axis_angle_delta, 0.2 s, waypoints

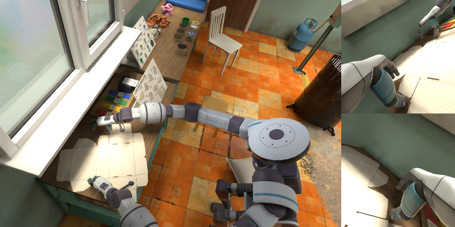R 1113 -125 34, 30 5 -95, 93 20 31, 67, tips 21 15 153, 30 102 155, 6 103 154. L 948 242 35, 29 -11 -95, -91 29 -31, 68, tips 21 -14 153, 30 -102 155, 6 -102 154. Base. Camera 610 645 1328, 4 -64 -77, -97 -23 13

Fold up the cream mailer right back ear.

right position: 0.1 0.1 -0.6; gripper: 6.9; thumb: 0.1 -0.2 0.0; index: 0.0 0.0 0.0; middle: 0.0 0.0 0.0
left position: 0.1 0.0 -0.5; gripper: 6.9; thumb: 0.0 0.0 0.0; index: 0.0 0.0 0.0; middle: 0.0 0.0 0.0
base: 0.0 0.0 0.0
